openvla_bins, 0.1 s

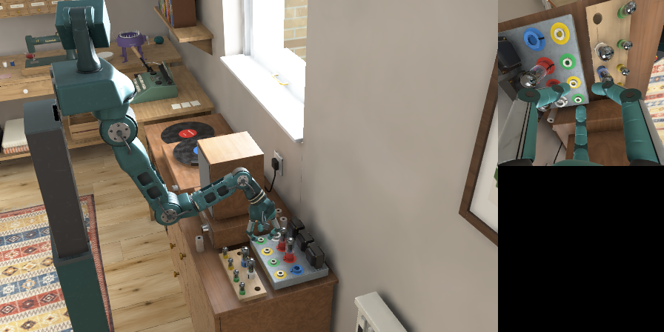R 47 242 1797, 3 81 59, -93 -20 31, 41, tips 0 -29 152, 25 14 152, -26 15 152. Base. Camera 1295, -2 -85 -52

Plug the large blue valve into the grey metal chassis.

115 132 131 129 112 116 72 128 128 128 128 128 128 128 128 128 128 128 128
